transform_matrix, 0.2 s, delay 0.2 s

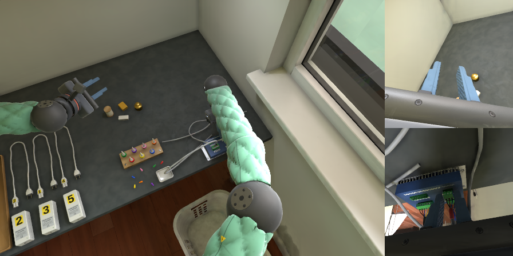R 949 -264 817, -42 -34 -84, 65 -76 -2, 19. L 880 176 1062, 90 -11 -41, -38 -65 -66, 30. Camera 469 -287 1722, 45 15 -88, 29 -96 -2
right matrix: 0.631 0.655 -0.416 0.949 0.559 -0.756 -0.342 -0.264 -0.539 -0.017 -0.842 0.817; gripper: 0.019
left matrix: 0.200 -0.378 0.904 0.880 -0.751 -0.652 -0.107 0.176 0.629 -0.657 -0.414 1.062; gripper: 0.030

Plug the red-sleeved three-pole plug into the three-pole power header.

right matrix: 0.607 0.655 -0.451 0.945 0.530 -0.756 -0.385 -0.268 -0.592 -0.005 -0.806 0.827
left matrix: 0.199 -0.378 0.904 0.880 -0.752 -0.651 -0.107 0.176 0.629 -0.659 -0.414 1.062
